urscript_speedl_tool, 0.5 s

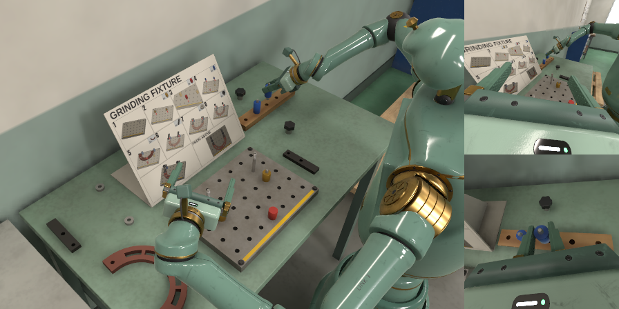R 155 859 1232, -68 64 34, 45 0 89, 25. L -37 677 625, 21 7 98, 96 16 -22, 110. Base. Camera 960, 2 70 72, 100 -3 0

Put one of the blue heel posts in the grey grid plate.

speedl(in_tool([-0.024, -0.177, -0.082, 0.47, -0.01, -0.41]), a=5) # right
rq_move(255) # right
speedl(in_tool([0.000, 0.000, 0.000, 0.00, 0.00, 0.00]), a=5) # left
rq_move(0) # left
set_base([0.000, 0.000, 0.000])
